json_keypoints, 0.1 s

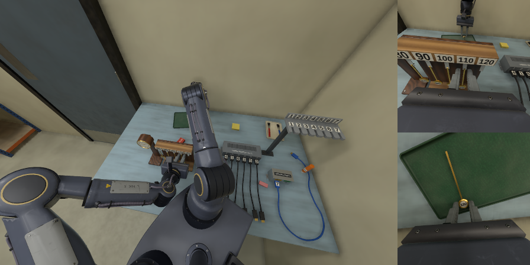R 476 -634 16, 1 -1 -100, 90 43 0, 23. L 270 -248 137, 40 -78 -47, -89 -46 0, 16. Base. Head -53 53. Camera 18 -61 740, 37 -48 -80, -79 -61 0
{"right": {"points": [475.2, -632.5, 136.1, 456.8, -643.7, 16.0, 495.8, -624.8, 16.1]}, "left": {"points": [221.7, -154.3, 193.9, 254.3, -256.5, 137.2, 286.1, -240.1, 137.3]}, "base": [0.0, 0.0, 0.000], "head": [-0.917, 0.924]}

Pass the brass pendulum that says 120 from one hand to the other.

{"right": {"points": [475.5, -631.6, 144.4, 467.8, -637.6, 24.4, 486.1, -628.8, 24.5]}, "left": {"points": [216.7, -146.3, 197.0, 249.6, -248.4, 140.4, 281.3, -232.0, 140.4]}, "base": [0.0, 0.1, 0.000], "head": [-0.915, 0.923]}
